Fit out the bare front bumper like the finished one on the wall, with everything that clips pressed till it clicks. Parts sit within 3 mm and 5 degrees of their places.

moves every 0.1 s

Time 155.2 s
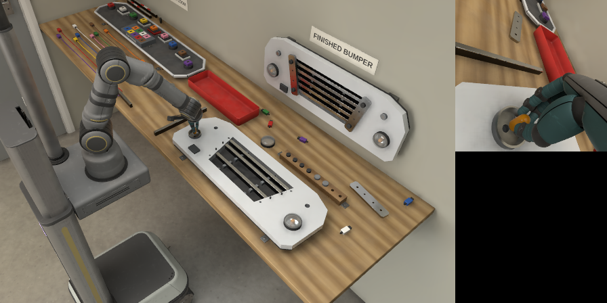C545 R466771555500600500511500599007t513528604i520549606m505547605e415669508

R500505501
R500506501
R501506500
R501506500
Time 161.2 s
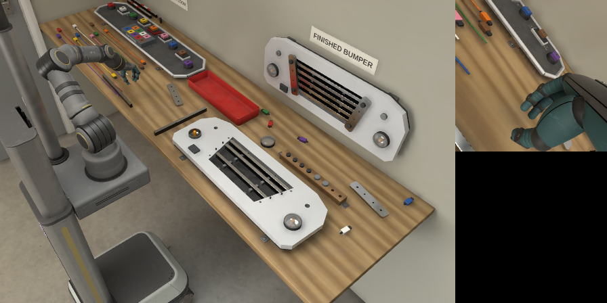C545 R388767632500600499569500572023t513522605i520557605m505557605e356689541

R422501526501514500500
R427501522500513500500
R439501517500510501500
R453501512500508501500
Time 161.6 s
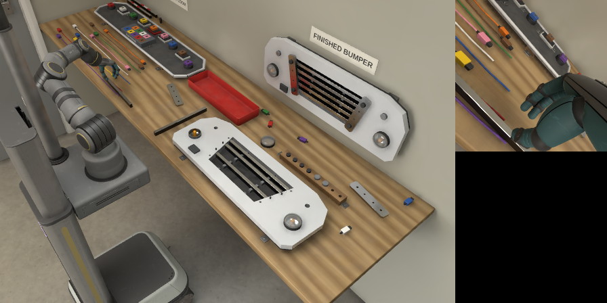C545 R365767640501600500579500562023t513522605i520557605m505557605e348703544

R471500507
R486500503
hold
hold
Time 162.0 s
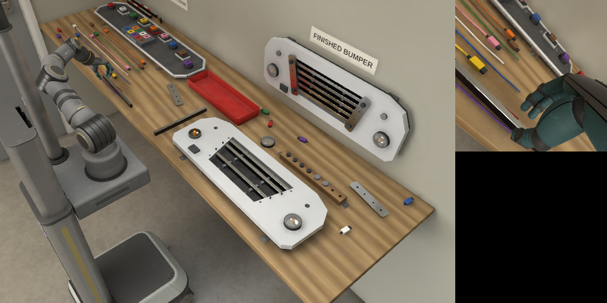C545 R359768641500600500580500560023t513522605i520557605m505557605e347707546

R501499500
hold
R502501501
R507507502
R513515505
R521525507
